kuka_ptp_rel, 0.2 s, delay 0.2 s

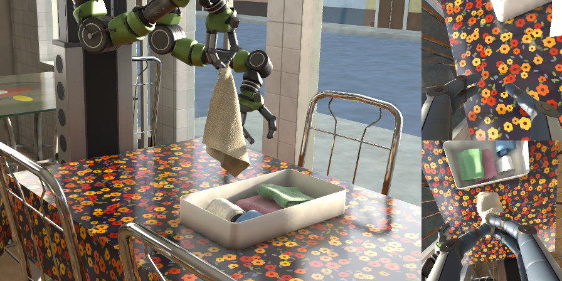R joints -30 23 101 32 -97 133, 517 96 1152, 4 0 -100, -4 -100 0, 0, tips 0 -10 143, 12 4 144, -12 5 146. L joints 31 -12 98 32 -95 31, 412 328 893, 44 8 -90, -30 -93 -23, 46, tips 0 32 145, 12 -31 147, -12 -31 147. Torso joints 804. Base. Camera 1882 -880 1391, -79 55 -26, 57 82 2

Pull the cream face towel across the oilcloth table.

R: PTP_REL {A1 1.30, A2 -0.34, A3 0.64, A4 0.41, A5 -0.49, A6 0.48}
L: PTP_REL {A1 0.37, A2 0.35, A3 -0.32, A4 0.42, A5 -0.81, A6 0.05}
L: GRIP(46.4)
